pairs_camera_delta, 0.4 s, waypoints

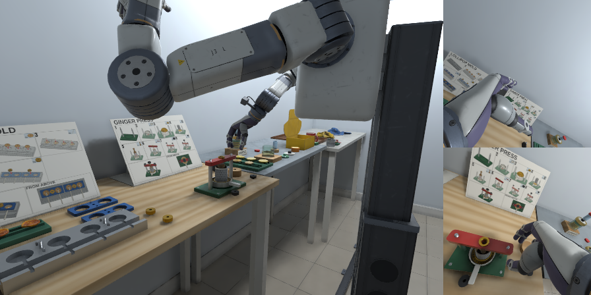R 59 -8 1086, -20 98 3, -64 -15 75, 48, tips 15 16 124, 24 78 125, 6 78 125, -10 40 66, -22 39 60. L -213 -394 757, 17 16 97, 99 -5 -16, 96, tips 15 12 123, 21 -106 124, 4 -106 125, -13 -107 122, -28 -104 102. Base. Camera 368, 1 -98 -19

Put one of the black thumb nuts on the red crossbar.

R: position x=+83 y=+93 z=+99 rotation rx=+6.3 ry=+22.4 rz=-7.5 grip=+1 thumb thumb_x=+0 thumb_y=-1 thumb_z=+0 index index_x=+0 index_y=+0 index_z=+0 middle middle_x=+0 middle_y=+0 middle_z=+0 ring ring_x=+0 ring_y=+0 ring_z=+0 little little_x=+1 little_y=+0 little_z=-1 | L: position x=-2 y=+1 z=-1 rotation rx=+0.0 ry=+0.0 rz=-0.1 | base forward=+0 left=+0 turn_left=+0.0
